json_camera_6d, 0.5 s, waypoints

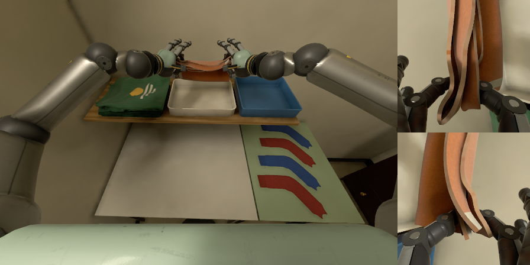R 117 -291 580, -42 -44 80, -17 -82 -54, 5, tips 0 -10 144, 23 77 145, 0 13 148, -23 78 145. L -75 -291 584, 44 -41 80, -19 82 53, 7, tips 0 12 144, 23 -77 145, 0 -13 146, -23 -78 145. Base. Head 0 53. Camera 1662, 0 -60 -80
{"right": {"position": [0.117, -0.291, 0.580], "rotation": [-0.891, 0.366, -0.269, -0.174, -0.822, -0.542], "gripper": 0.005, "thumb": [0.000, -0.010, 0.144], "index": [0.023, 0.077, 0.145], "middle": [0.000, 0.013, 0.148], "ring": [-0.023, 0.078, 0.145]}, "left": {"position": [-0.075, -0.291, 0.584], "rotation": [0.875, 0.391, -0.284, -0.194, 0.823, 0.534], "gripper": 0.007, "thumb": [0.000, 0.012, 0.144], "index": [0.023, -0.077, 0.145], "middle": [0.000, -0.013, 0.146], "ring": [-0.023, -0.078, 0.145]}, "base": [0.000, 0.000, 0.000], "head": [0.000, 0.918]}

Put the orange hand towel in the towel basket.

{"right": {"position": [0.114, -0.301, 0.684], "rotation": [-0.939, 0.276, -0.207, -0.262, -0.961, -0.094], "gripper": 0.000, "thumb": [0.000, 0.020, 0.124], "index": [0.023, 0.077, 0.145], "middle": [0.000, -0.036, 0.110], "ring": [-0.023, 0.078, 0.145]}, "left": {"position": [-0.075, -0.303, 0.688], "rotation": [0.921, 0.313, -0.231, -0.300, 0.950, 0.090], "gripper": 0.000, "thumb": [0.000, -0.019, 0.125], "index": [0.023, -0.077, 0.145], "middle": [0.000, 0.032, 0.114], "ring": [-0.023, -0.077, 0.146]}, "base": [0.000, 0.000, 0.000], "head": [-0.003, 0.918]}
